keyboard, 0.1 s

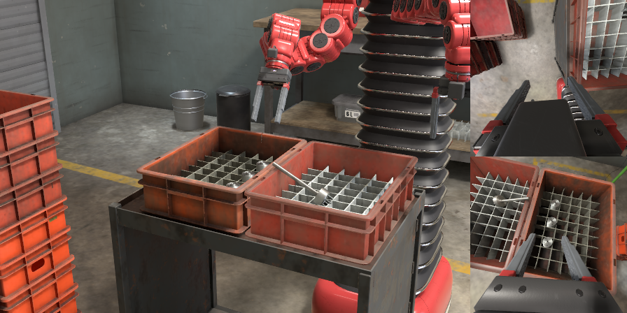R 72 495 1584, -23 80 -55, -93 -1 38, 55. L 494 476 1354, 0 100 0, -87 0 49, 80. Camera 1493, -1 36 93, 100 2 0

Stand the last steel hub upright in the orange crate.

R> r1 w1 z25
